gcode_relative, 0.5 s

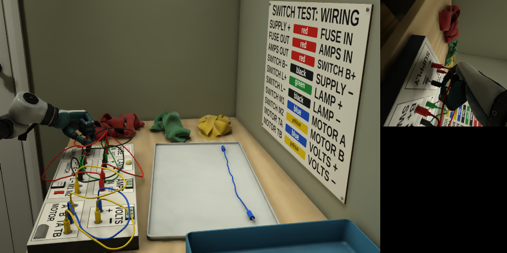R 417 -505 76, 12 -79 -60, 99 15 0, 0, tips 17 37 106, 20 51 108, 7 45 63, -10 43 56, -22 42 51. Base. Camera -505 -1232 503, 87 38 -31, 40 -91 0

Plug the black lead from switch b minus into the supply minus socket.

G91 G1 X-5.6 Y13.3 Z2.6 A-4.6 B-0.7 C0.1 S0.0
